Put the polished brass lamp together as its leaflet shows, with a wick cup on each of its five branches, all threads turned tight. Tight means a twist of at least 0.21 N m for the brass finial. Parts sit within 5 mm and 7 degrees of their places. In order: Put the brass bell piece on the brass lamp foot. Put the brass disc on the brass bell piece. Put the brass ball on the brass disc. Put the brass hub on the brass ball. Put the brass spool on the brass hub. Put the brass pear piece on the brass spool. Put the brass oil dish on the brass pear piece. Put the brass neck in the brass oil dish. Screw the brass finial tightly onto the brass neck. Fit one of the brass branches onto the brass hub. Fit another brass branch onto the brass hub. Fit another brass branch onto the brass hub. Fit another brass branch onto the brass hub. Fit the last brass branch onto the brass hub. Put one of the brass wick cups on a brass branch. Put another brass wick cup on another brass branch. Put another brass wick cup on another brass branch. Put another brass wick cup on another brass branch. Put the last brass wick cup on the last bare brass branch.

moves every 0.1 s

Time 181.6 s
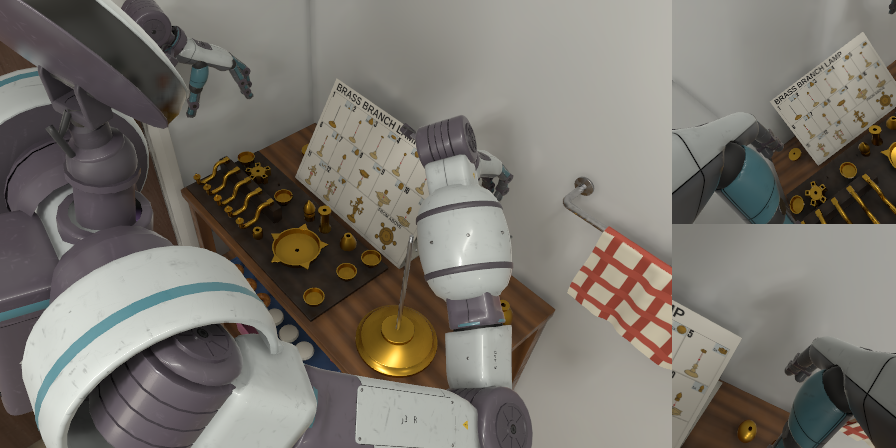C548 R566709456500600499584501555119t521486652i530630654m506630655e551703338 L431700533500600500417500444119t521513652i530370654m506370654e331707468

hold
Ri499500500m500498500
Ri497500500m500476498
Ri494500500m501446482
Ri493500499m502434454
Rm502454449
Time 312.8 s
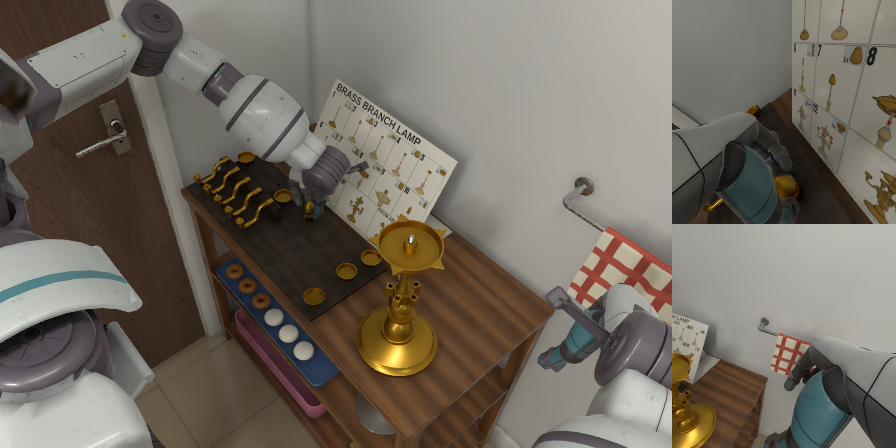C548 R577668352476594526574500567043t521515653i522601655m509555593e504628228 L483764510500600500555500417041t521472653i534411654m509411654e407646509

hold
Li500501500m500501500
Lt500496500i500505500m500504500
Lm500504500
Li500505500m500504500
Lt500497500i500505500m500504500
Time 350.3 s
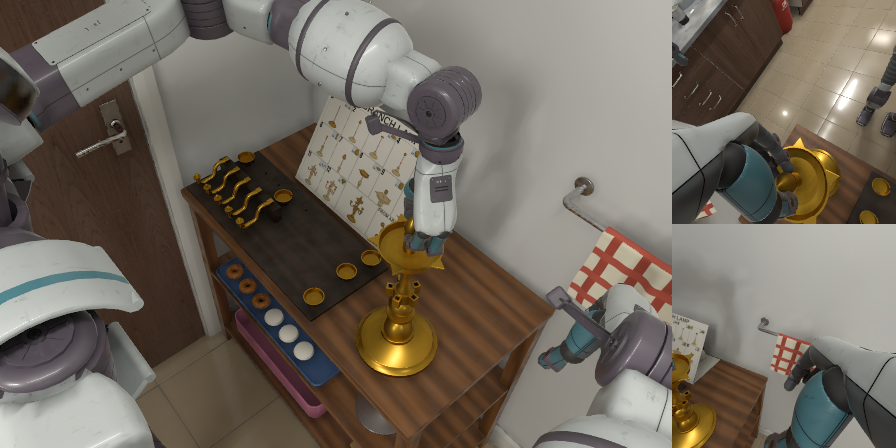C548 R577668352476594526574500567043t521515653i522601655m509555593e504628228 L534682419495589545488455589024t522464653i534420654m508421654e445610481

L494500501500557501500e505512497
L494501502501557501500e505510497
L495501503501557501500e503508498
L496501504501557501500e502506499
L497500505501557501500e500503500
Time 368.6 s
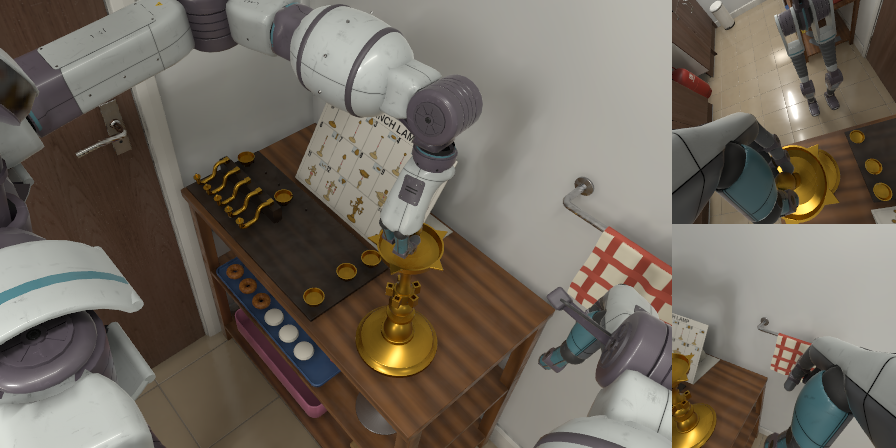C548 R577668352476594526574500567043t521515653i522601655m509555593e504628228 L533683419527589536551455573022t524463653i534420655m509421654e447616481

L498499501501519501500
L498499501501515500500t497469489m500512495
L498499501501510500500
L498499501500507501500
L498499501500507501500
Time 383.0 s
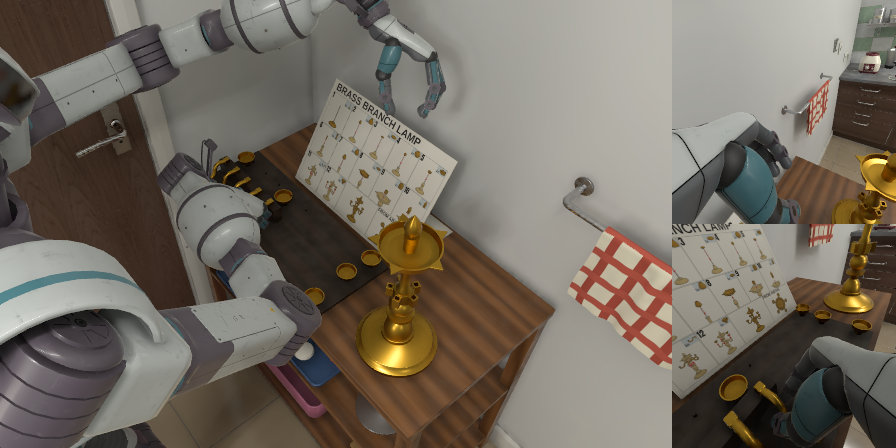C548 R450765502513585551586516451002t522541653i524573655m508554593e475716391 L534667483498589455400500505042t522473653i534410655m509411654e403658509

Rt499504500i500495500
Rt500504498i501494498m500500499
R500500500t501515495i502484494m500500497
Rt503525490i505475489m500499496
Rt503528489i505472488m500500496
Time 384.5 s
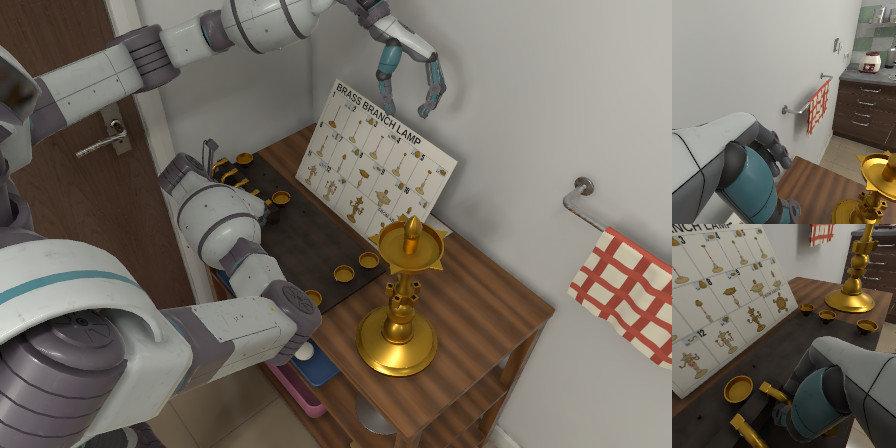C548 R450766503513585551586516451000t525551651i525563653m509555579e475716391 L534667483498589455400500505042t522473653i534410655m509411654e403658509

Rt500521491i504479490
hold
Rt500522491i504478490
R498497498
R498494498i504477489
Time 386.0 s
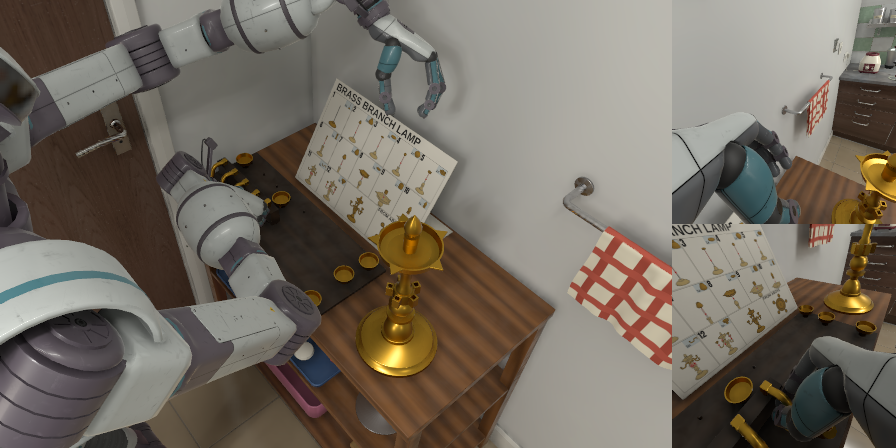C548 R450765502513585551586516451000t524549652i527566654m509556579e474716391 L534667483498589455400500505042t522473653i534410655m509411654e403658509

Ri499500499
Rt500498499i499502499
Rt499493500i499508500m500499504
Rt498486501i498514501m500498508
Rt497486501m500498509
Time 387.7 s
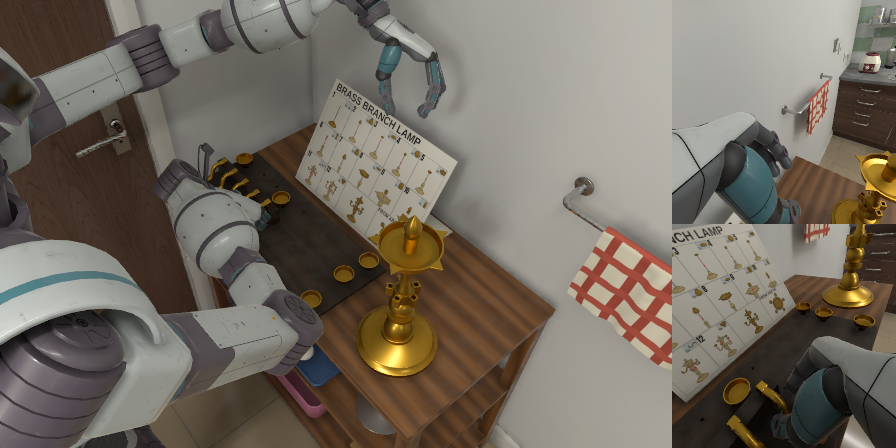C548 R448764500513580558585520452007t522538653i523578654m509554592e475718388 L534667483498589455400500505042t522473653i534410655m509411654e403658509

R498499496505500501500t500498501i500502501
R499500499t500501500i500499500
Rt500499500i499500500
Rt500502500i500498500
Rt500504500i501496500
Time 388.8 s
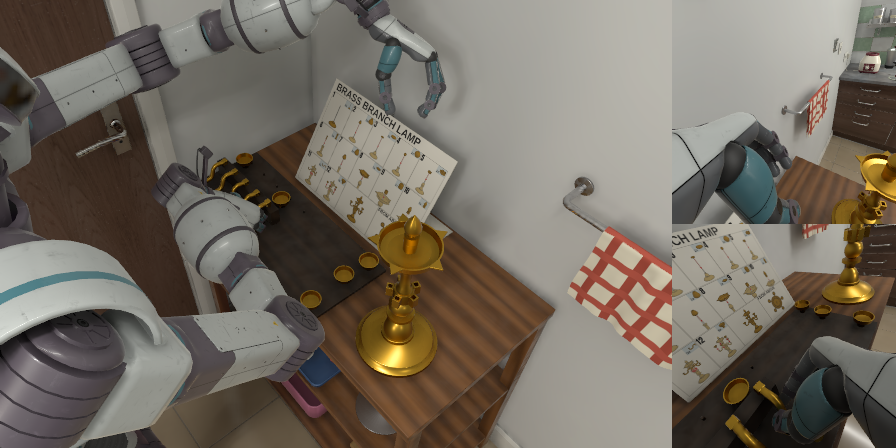C548 R448764500513578561585523453000t521543653i524573656m509554593e476719385 L534667483498589455400500505042t522473653i534410655m509411654e403658509

Rt501506498i501493497m500500497
Rt501508497i502490496m500499496
Rm500500496
Rt501508498m500500496
Ri501491498m500500496
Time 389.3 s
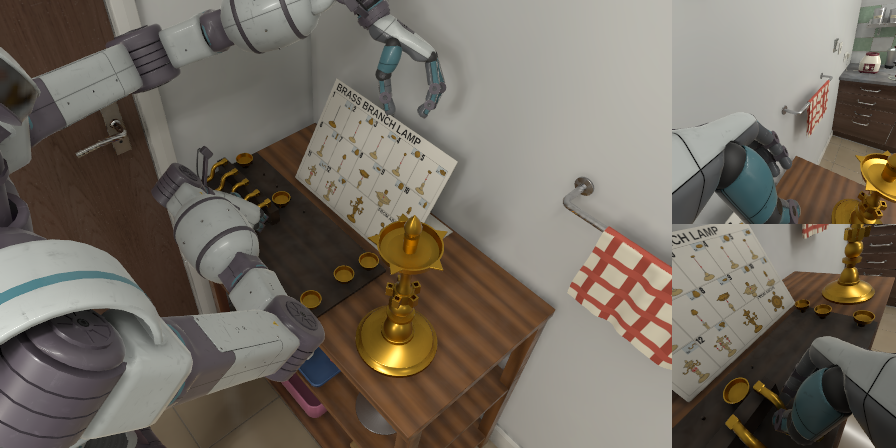C548 R448764500513578561585523453000t522544653i524572654m509554587e476720385 L534667483498589455400500505042t522473653i534410655m509411654e403658509

Rm500500496
hold
Rm500500496
hold
Rt501511497i502489496m500500497
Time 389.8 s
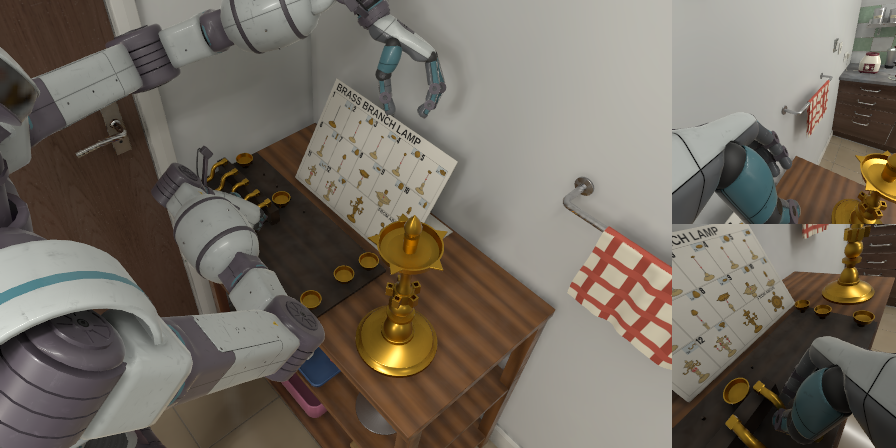C548 R448764500513578561585523453000t522544653i524572655m509554581e476719385 L534667483498589455400500505042t522473653i534410655m509411654e403658509

Rt502517494i503482493m500501498
Rt502520493i504480492
Rt502520493m500501499
Ri503480492m500501499
hold
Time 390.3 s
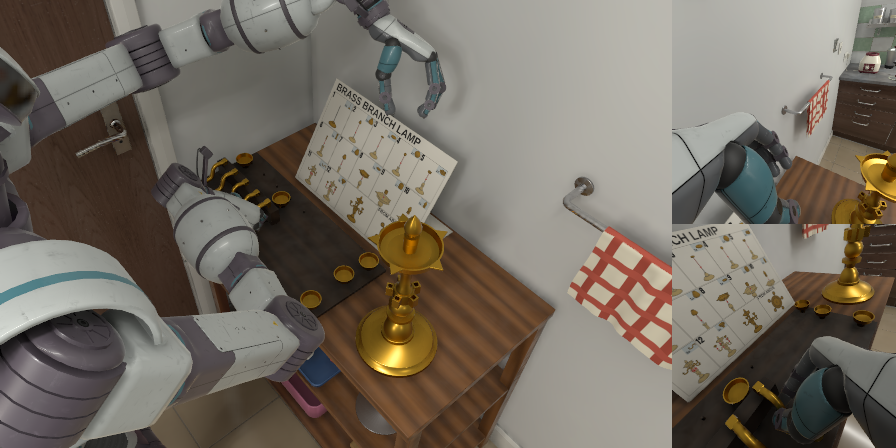C548 R448764500513578561585523453000t521545653i524571655m509556579e476720385 L534667483498589455400500505042t522473653i534410655m509411654e403658509

hold
hold
R500498500
R500496500
R500495499
R500494499e503496502
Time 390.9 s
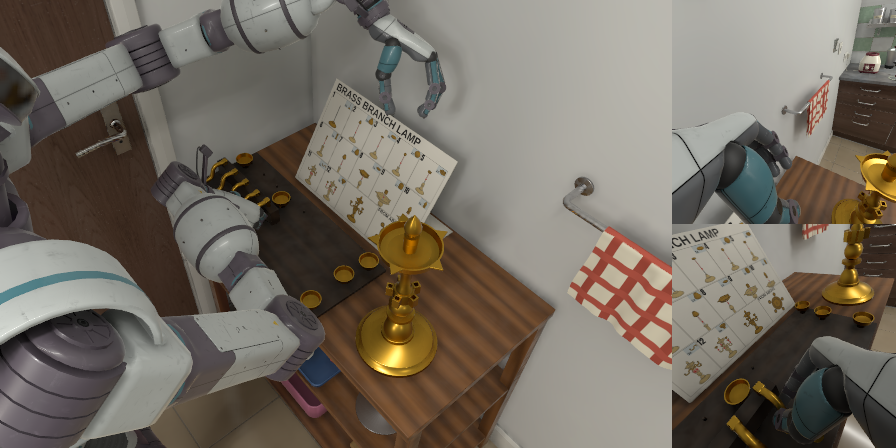C548 R448763500513578561585523453000t521545653i524571655m509556579e476719385 L534667483498589455400500505042t522473653i534410655m509411654e403658509

R500495499e503496503
hold
hold
hold
hold
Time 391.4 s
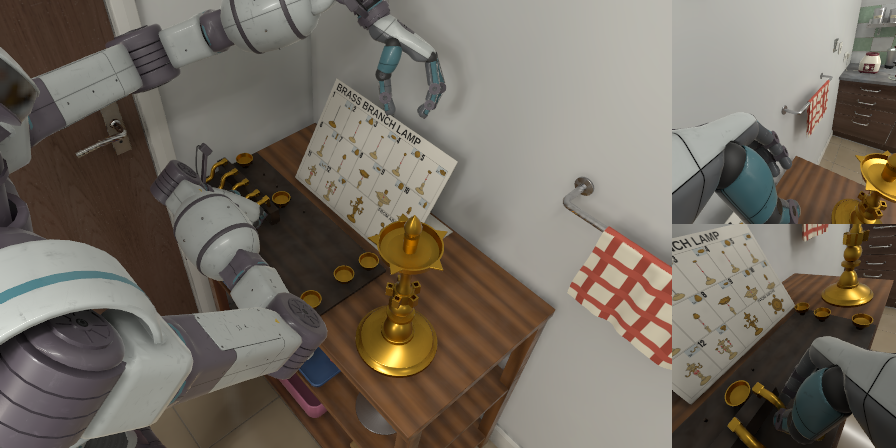C548 R448762500513578561585522453000t520545653i524571655m509556579e477718386 L534667483498589455400500505042t522473653i534410655m509411654e403658509

hold
R499493499t504520493
R500487497
R503485491500499500500
R508489482499497500500e511507482
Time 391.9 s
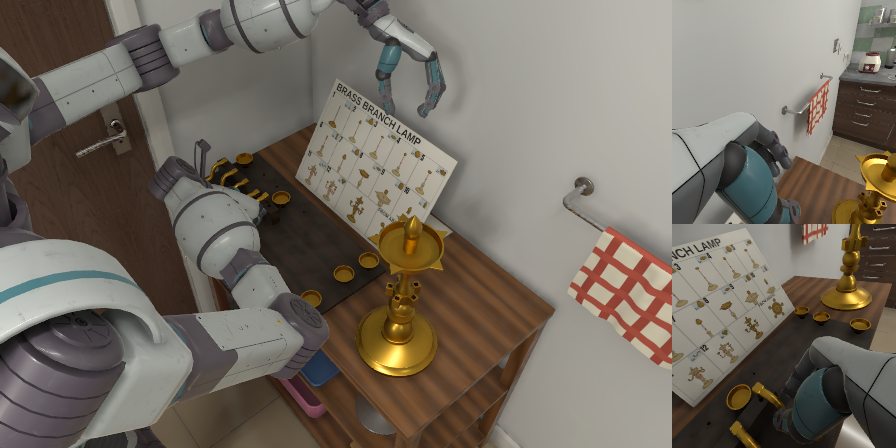C548 R448758498512578561586523453000t521545653i524571655m509556579e479718385 L534667483498589455400500505042t522473653i534410655m509411654e403658509

R516493469499493500500e512519460
R524496457499490500500e519522445
R527496451500489500500e533511441
R528497450500488500500e542499441
R528498450499487500500e544491440
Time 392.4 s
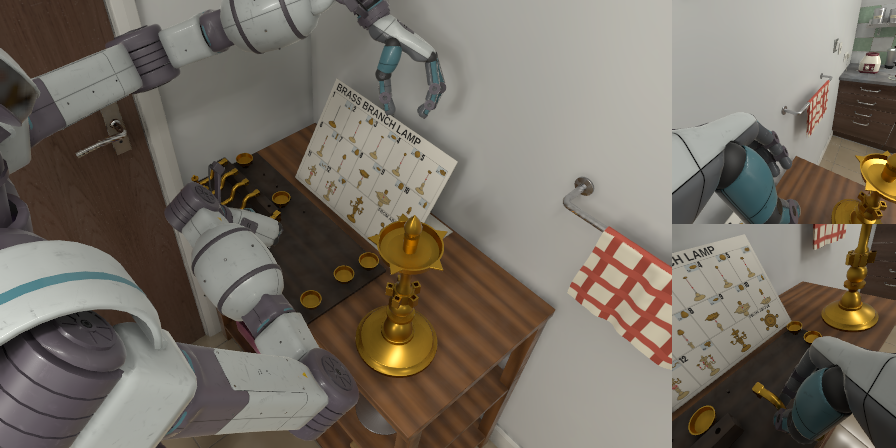C548 R460755476502579561592522469000t521545653i524571655m509556579e493724359 L534667483498589455400500505042t522473653i534410655m509411654e403658509

R528498449498486500500e543486438
R527498449498486500500e542482436
R527497450499485500500e540476434
R528496450499485501500e538470432
R529496450498484501500e535464430
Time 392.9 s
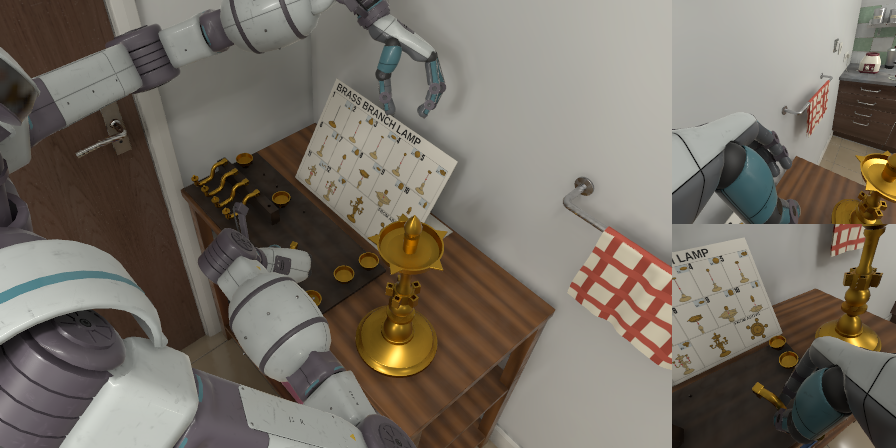C548 R474753450486581557597522493000t521545653i524571655m509556579e515713325 L534667483498589455400500505042t522473653i534410655m509411654e403658509

R528497449498483500500t505520493e530460429
R528496450498483500500e526454429
R529495450498483500500e521449429
R530494451498483500500e515445431
R529494451498483501500e509443433
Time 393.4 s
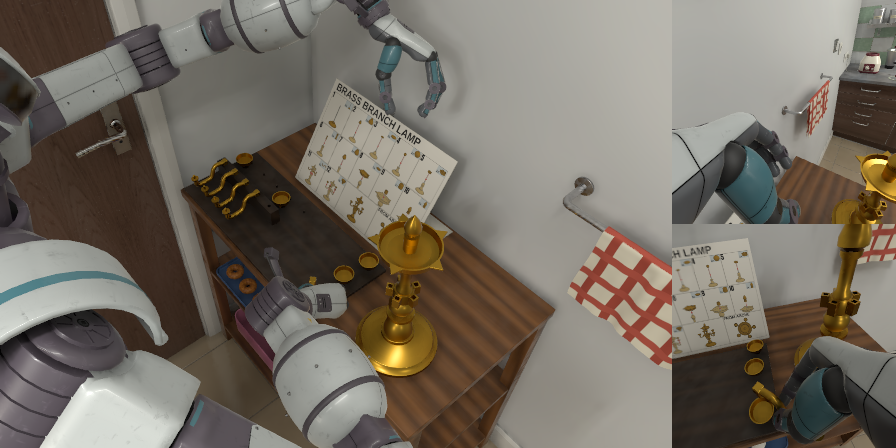C548 R488751423471583547595521523000t521545653i524571655m509556579e527689288 L534667483498589455400500505042t522473653i534410655m509411654e403658509

R531492452499482500500e504441437
R532490453499482500500e499440441
R534489455498482500500e495442448
R538485459498482500500e492444455
R540483463498483500500e490451462
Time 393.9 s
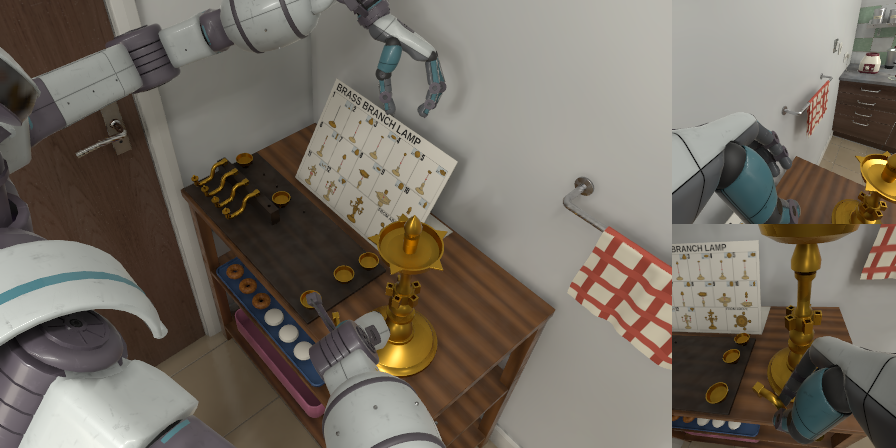C548 R504746398458585532583521551000t521545653i524571655m509556579e526659259 L534667483498589455400500505042t522473653i534410655m509411654e403658509

R545477474499483500500e492460474
R548472486499483500500e497470487
R550469501499484499500
R549469513499484499500
R547470523499484499500
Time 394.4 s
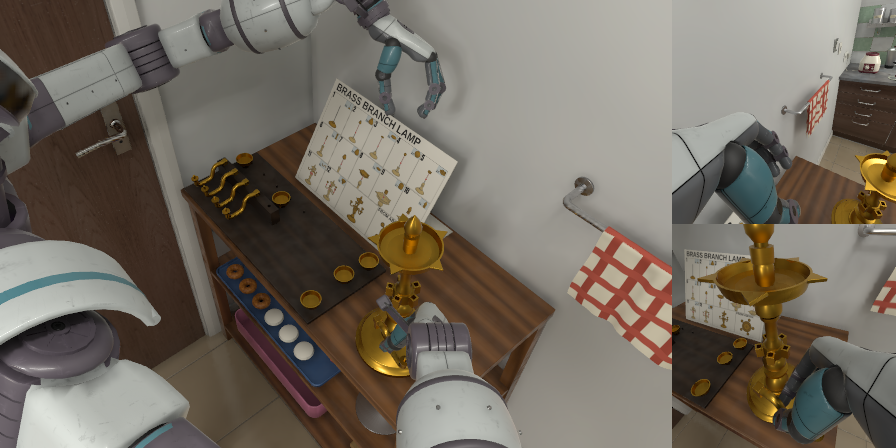C548 R528732392452586517564522574000t521545653i524571655m509556579e526646254 L534667483498589455400500505042t522473653i534410655m509411654e403658509

R543472526499486499500
R536477525499488499500
R529483521500490499500e515501527
R518493516500494499500
R508501511500497499500
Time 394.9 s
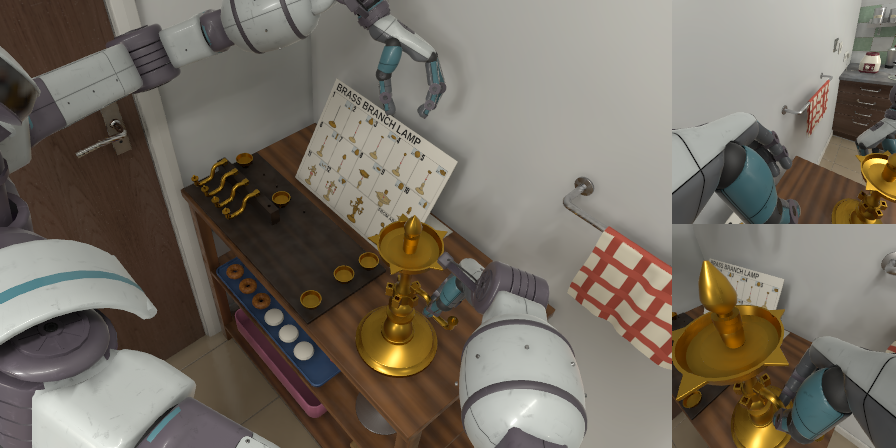C548 R545722404450587506548522585000t521545653i524571655m509556579e535647268 L534667483497589455400500505042t522473653i534410655m509411654e403658509

R501503506
hold
hold
hold
hold
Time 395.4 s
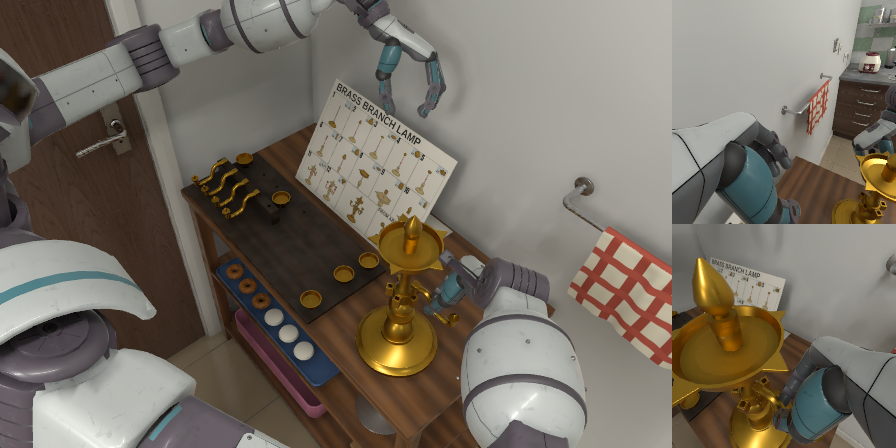C548 R545723405451587505547521586000t521545653i524571655m509556579e535648270 L534667483498589455400500505042t522473653i534410655m509411654e403658509

R501502499
R501505499
R501506499
R501505499
R500504499
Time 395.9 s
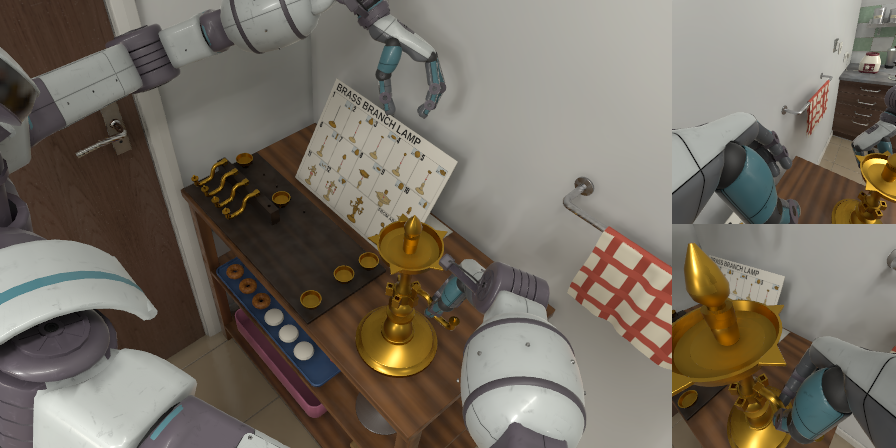C548 R546725405451587506547521586000t521545653i524571655m509556579e535649270 L534667483498589455400500505042t522473653i534410655m509411654e403658509

R499503500
hold
hold
hold
R500499500498501499500
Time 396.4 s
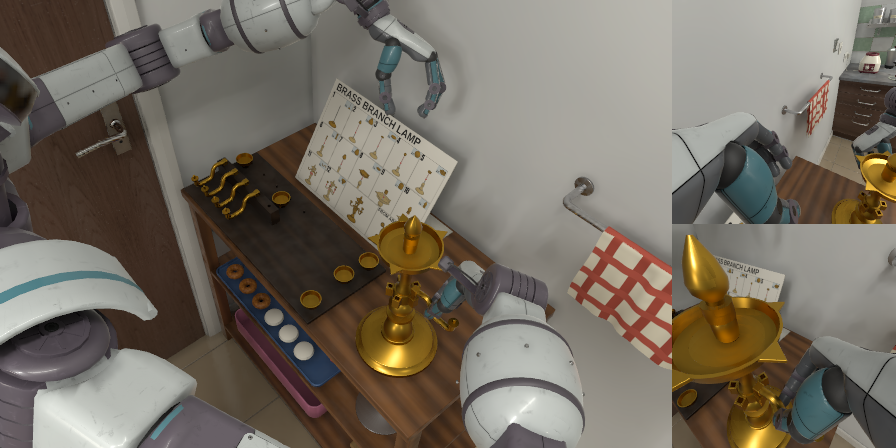C548 R546726405451587506547521586000t521545653i524571655m509556579e535649270 L534667483498589455400500505042t522473653i534410655m509411654e403658509

R499499500496502498500
R499499501495502497500
R499502501
R499505500
R500507499
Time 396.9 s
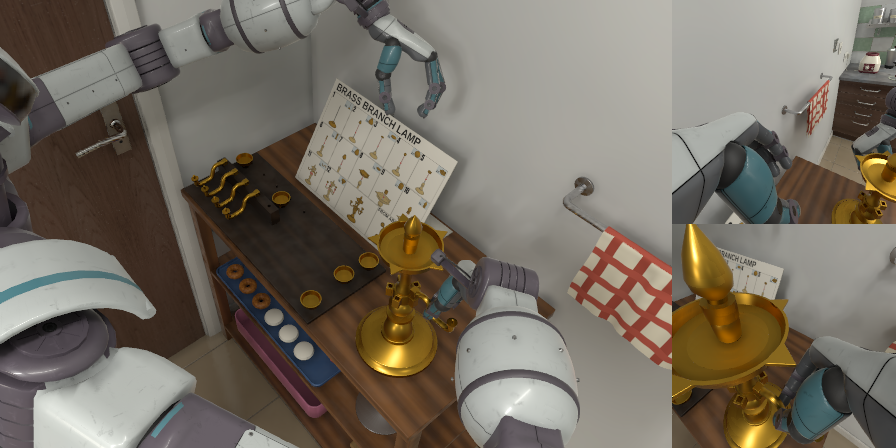C548 R545727405453589502550524583000t521545653i524571655m509556579e536649272 L534667483498589455400500505042t522473653i534410655m509411654e403658509

R501505500
R500505500
R500505500
R500504500
Rt505521493i503481493
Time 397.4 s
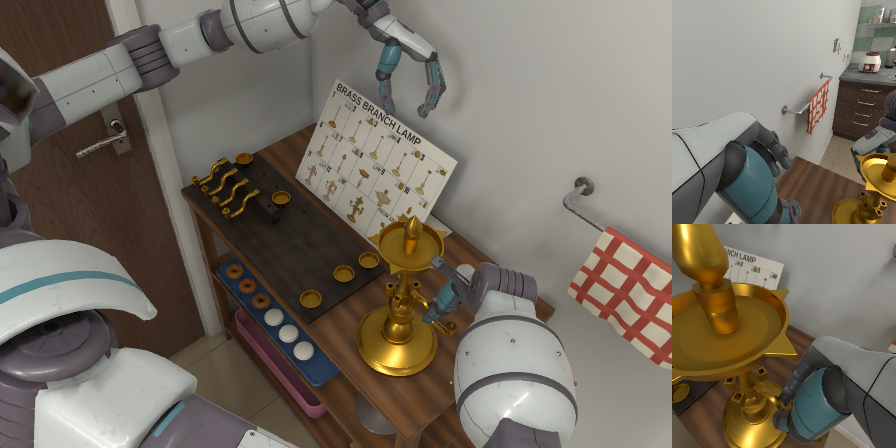C548 R545730405453588502550524583000t521545653i524571655m509556579e536650272 L534667483498589455400500505042t522473653i534410655m509411654e403658509

hold
hold
Rt503513496i502487496
R500500500t501503499i501497499
Rt500499500i500500499
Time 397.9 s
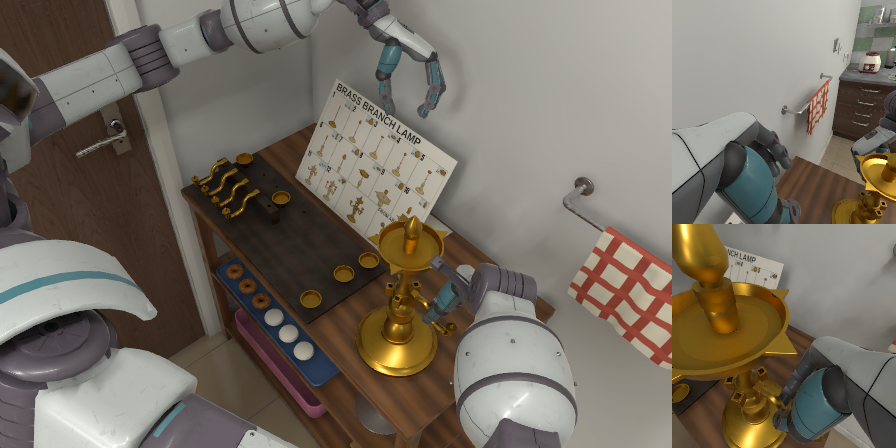C548 R545730405454589502550524583000t521544653i524572655m509556579e536650272 L534667483498589455400500505042t522473653i534410655m509411654e403658509

Ri500500499
Rt500499500i499500500
Ri500501500
Rt501497500i500503500
Rt500493500i499507500m500498504
Rt500494500i499506500m500499504
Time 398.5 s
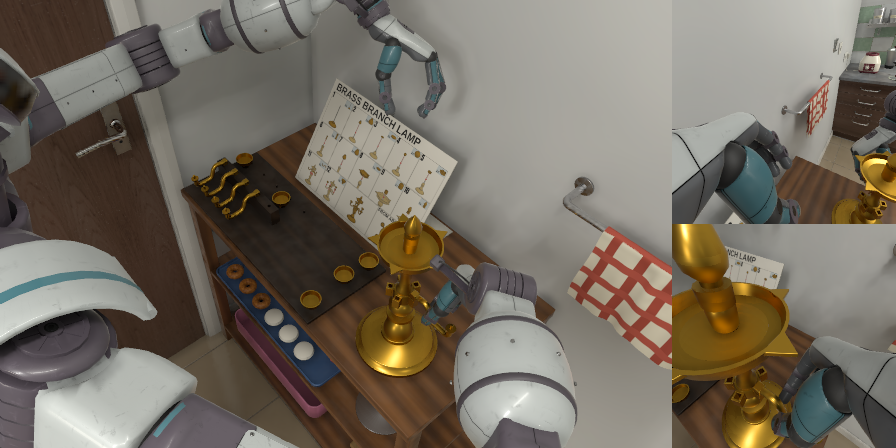C548 R545730405454589502550524583008t521538653i524578655m509555581e536650272 L534667483498589455400500505042t522473653i534410655m509411654e403658509

Rm500499509
Rm500501506
Rm500500504
Rm500500503
Rm500500503
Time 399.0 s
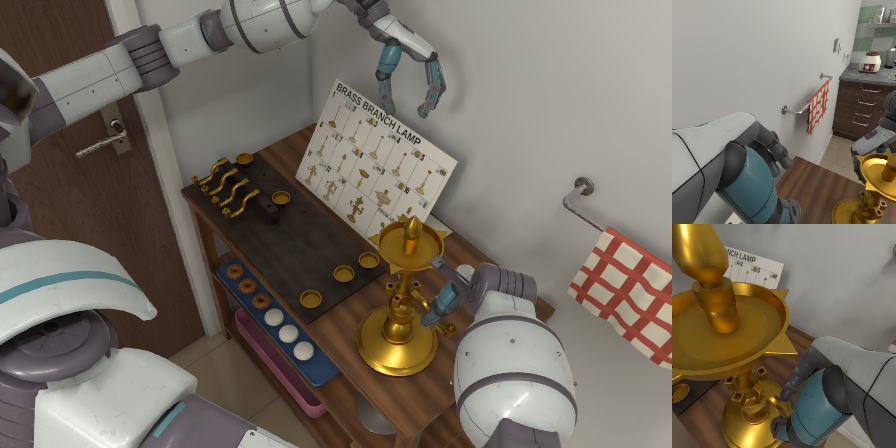C548 R545730405454589502550524583011t521536653i523580655m509554589e536650272 L534667483498589455400500505042t522473653i534410655m509411654e403658509

hold
Rm500500503
hold
hold
Re499505499
Re497512498
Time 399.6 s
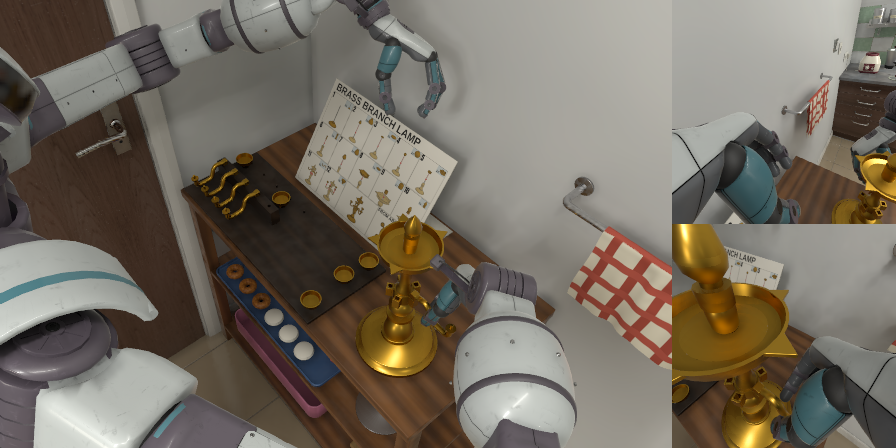C548 R545730405454589502550524583011t521536653i523580655m509554593e536651272 L534667483498589455400500505042t522473653i534410655m509411654e403658509

Re496515497
Re495515498
Re495516498
Re495516498
Re495517499
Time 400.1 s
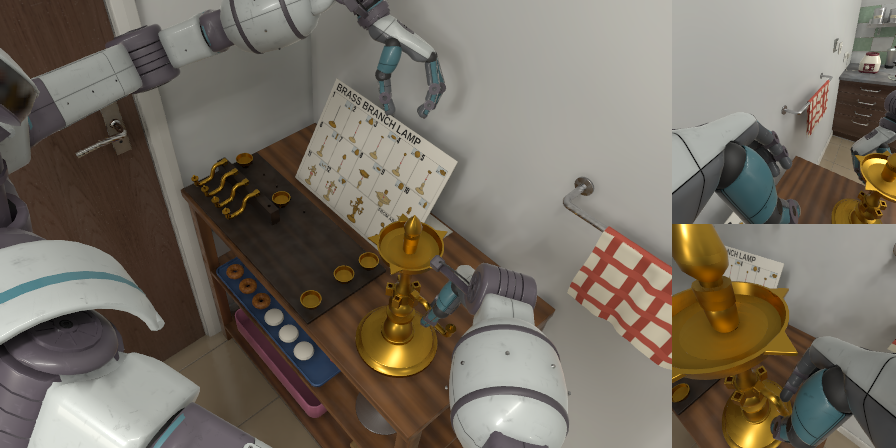C548 R545730405453588502550525583011t521536653i523580655m509554593e533659271 L534667483498589455400500505042t522473653i534410655m509411654e403658509

Re495516499
Re495516500
Re494518500
R500500500e494518500
Re494518501
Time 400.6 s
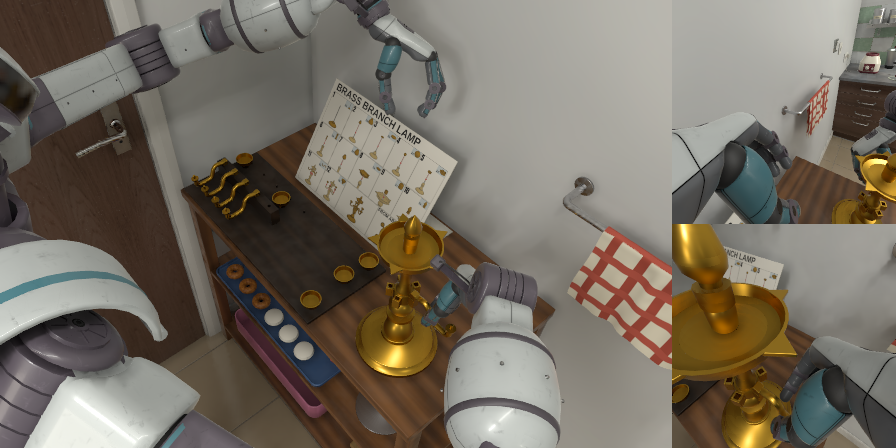C548 R545730405454589502550524583011t521536653i523580655m509554593e530668271 L534667483498589455400500505042t522473653i534410655m509411654e403658509

Re493519501
Re494517501
hold
hold
hold
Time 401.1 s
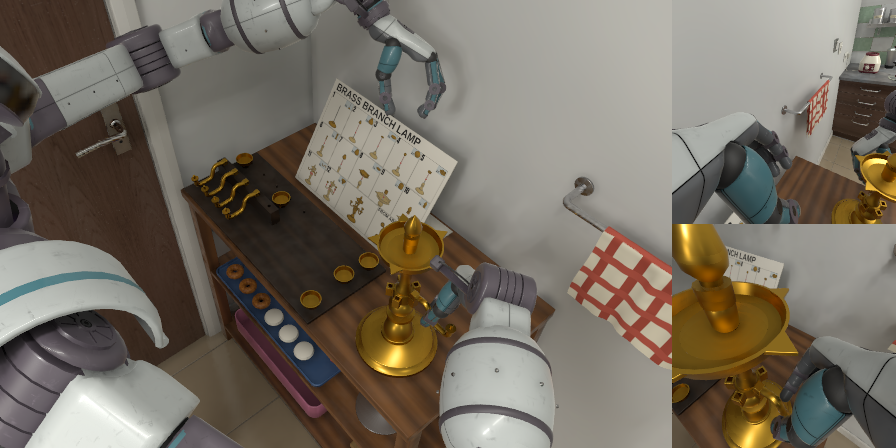C548 R545730405454589502550524583011t521536653i523580655m509554593e528674271 L534667483498589455400500505042t522473653i534410655m509411654e403658509

hold
hold
R504491500
R508481499
R511472499500501501500
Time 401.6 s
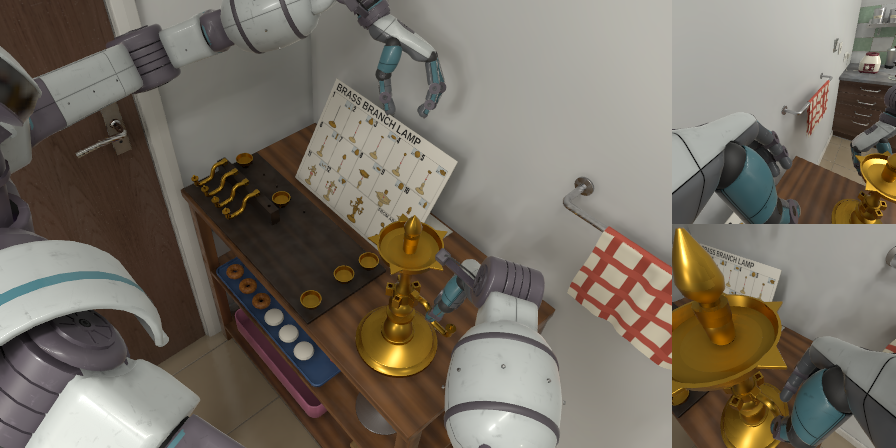C548 R548725405454589502550524583011t521536653i523580655m509554593e529673271 L534667483498589455400500505042t522473653i534410655m509411654e403658509

R512468499500502501500
R517460500501504501500
R521452501501506501500
R522449502501506501500
R521448504501506502500
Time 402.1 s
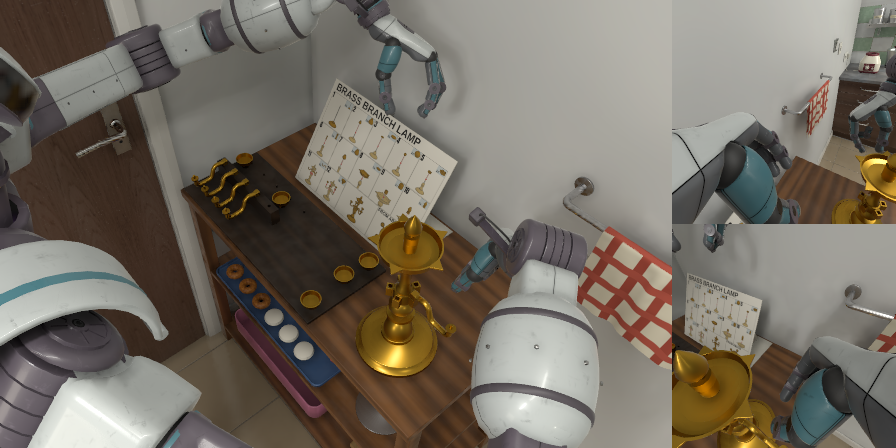C548 R557701405452588508557524579011t521536653i523580655m509554593e532667273 L534667483498589455400500505042t522473653i534410655m509411654e403658509

R519448507501507502500
R515447511501508501500e510486514
R507448516501508501500e511486517
R498450520502508501500
R484461526502508502500
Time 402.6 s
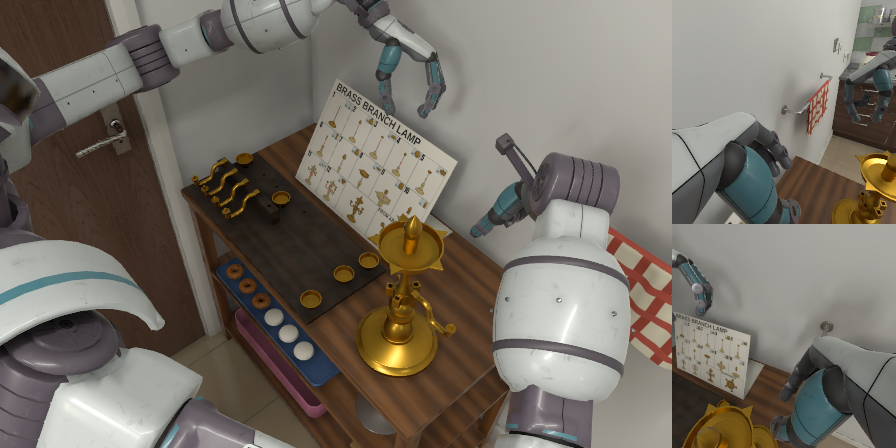C548 R561674414452586518567524570011t521536653i523580655m509554593e537661281 L534667483497589455400500505042t522473653i534410655m509411654e403658509

R471470531502508501500
R462484533502509501500
R457496533502510501500
R454506532502510502500
R454511530502510502500e502511520
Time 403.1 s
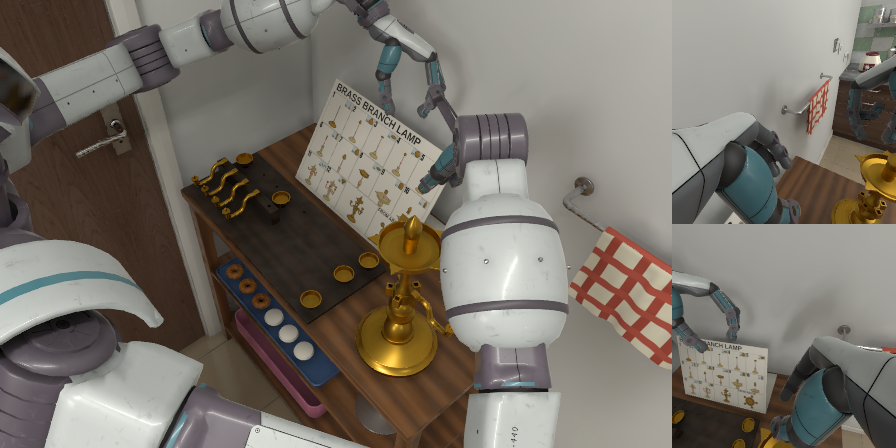C548 R540670431454584529578523558011t521536653i523580655m509554593e540663293 L534667483497589455400500505042t522473653i534410655m509411654e403658509

R454516529503510501500e500513520
R455519528503511501500
R456522527503511502500
R456524527503511502500
R457525528503512501500
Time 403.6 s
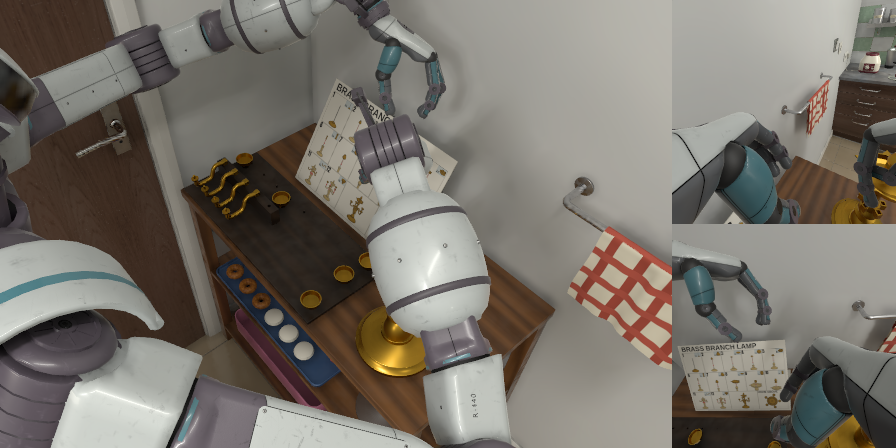C548 R516680447459581542588523542011t521536653i523580655m509554593e539673306 L534667483497589455400500505042t522473653i534410655m509411654e403658509

R457527527503512501500
R458528527503512501500e490528539
R458530526503513500500e487529541
R459530526503513500500e483532543
R459531526503513500500e478534544
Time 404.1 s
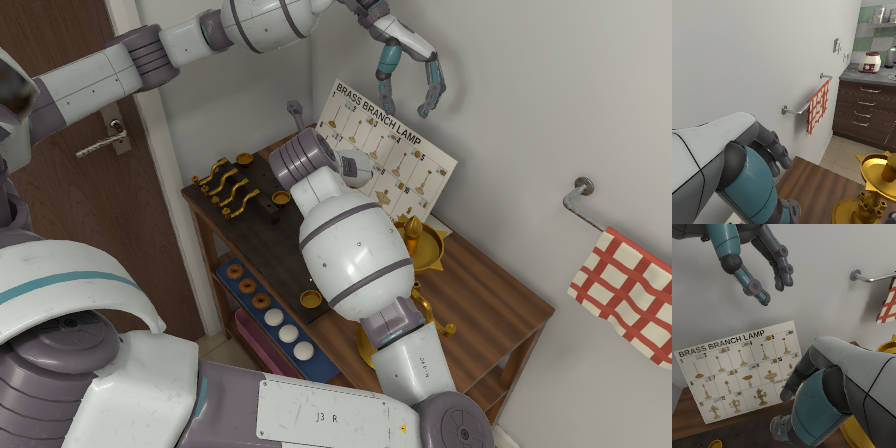C548 R495696461469577555595522521011t521536653i523580655m509554593e532689327 L534667483497589455400500505042t522473653i534410655m509411654e403658509

R460533526503514500500e475534545
R460533527503514500500e471533544
R461534527503514500500e467533543
R462534526503514499500e464531541
R462537526503514499500e462530539
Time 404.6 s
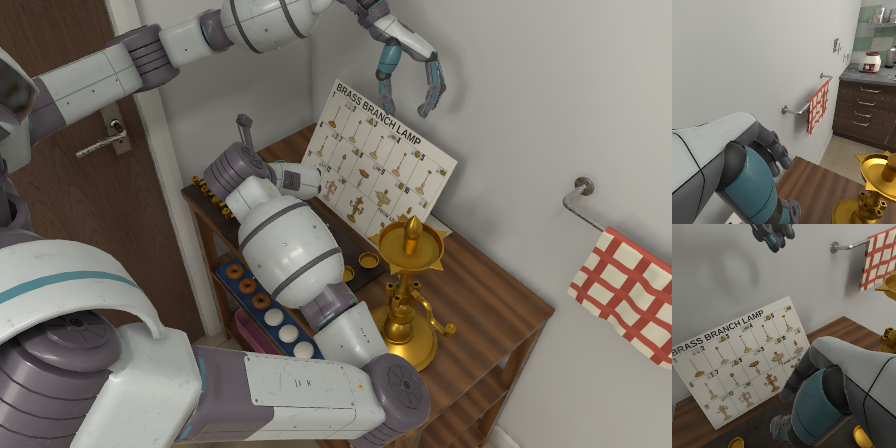C548 R474713475485574566598522498011t521536653i523580655m509554593e516706349 L534667483497589455400500505042t522473653i534410655m509411654e403658509

R462537527503514499500e459528538
R463537527503514499500e457526536
R464537527503514498500t500499500i500501500e456523534
R465538527503514498500e454521532
R466538527504513499500
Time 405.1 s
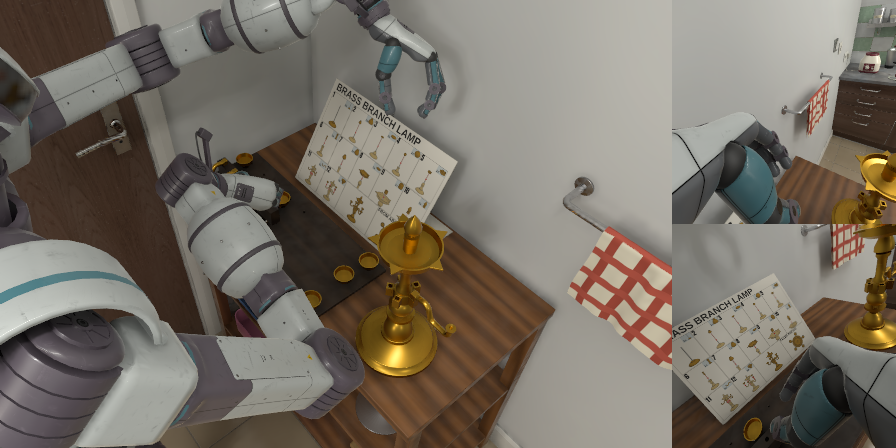C548 R456733490504570572595520475012t521535653i523581655m509554593e493719368 L534667483497589455400500505042t522473653i534410655m509411654e403658509

R467539527503513499500
R468541527503513498500
R470540527503512498500
R472539525502511499500
R479532520502509499500
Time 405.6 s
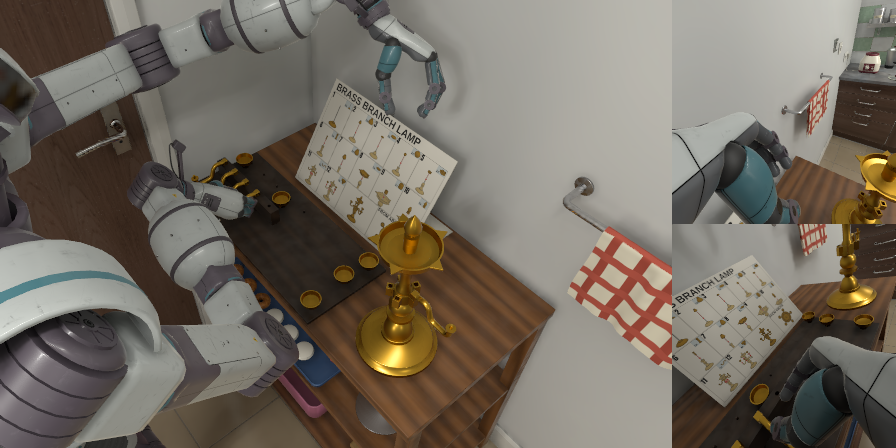C548 R440753504522566572587520455012t521535653i523581655m509554593e465727382 L534667483498589455400500505042t522473653i534410655m509411654e403658509

R487523514501506499500e474500514
R495513507501503500500e489499508
hold
hold
R501500500
